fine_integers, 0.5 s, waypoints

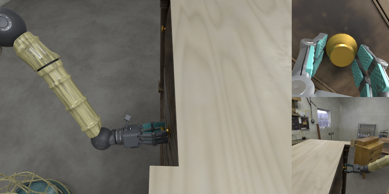R 597 -762 81, 51 -86 1, -73 -42 54, 57. Camera 288 -892 772, 51 30 -81, 43 -90 -6
59749,-76235,8094,16434,-3928,11840,5715

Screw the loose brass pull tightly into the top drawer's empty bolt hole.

59612,-76227,7949,15586,2942,5353,5716
